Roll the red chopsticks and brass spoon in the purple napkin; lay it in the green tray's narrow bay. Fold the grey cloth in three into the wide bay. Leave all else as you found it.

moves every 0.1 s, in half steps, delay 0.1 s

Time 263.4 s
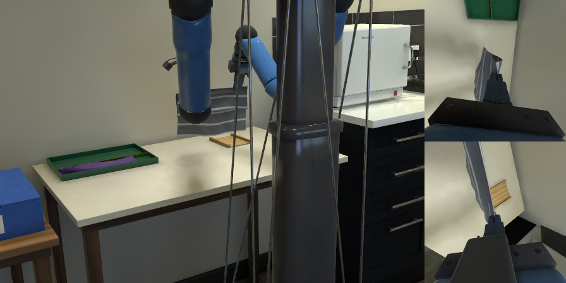C515 R520579729487587547476451584002e564577653 L472579716488587547476452584002e485576625

R415484487502508500500 L410484498501506502500
R417484485502508500500 L409484500501506502500
R421484486502508500500 L416484499501506502500
R429484488500508500500 L426484498501506502500
R449488491500506500500 L445488498500504502500
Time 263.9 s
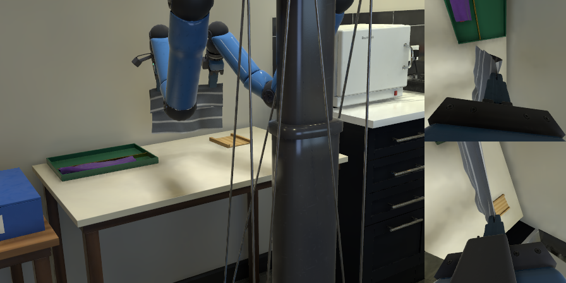C515 R499575725489587548482451585002e552572654 L450575715490587549482450585002e475573627

R468494494 L465494499500502500500
R488498499 L484496500
R500498500
R504500501500502500500 L502498500500500502500
hold
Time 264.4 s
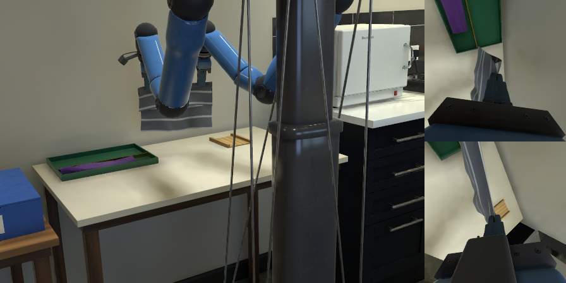C515 R490573724490587548484451586002e547569655 L442574715492587549484450585002e471571628

R502500500
hold
B502502506
L500500500 B507507520
B513513536
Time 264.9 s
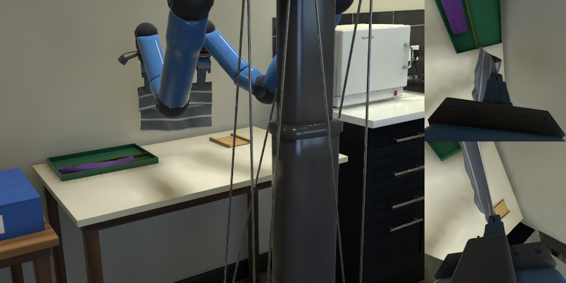C515 R489573724490587548484451586002e546568655 L441573715491587549484450585002e470571628

B518519550
B521523560
B522524564
B521523562
B519520554
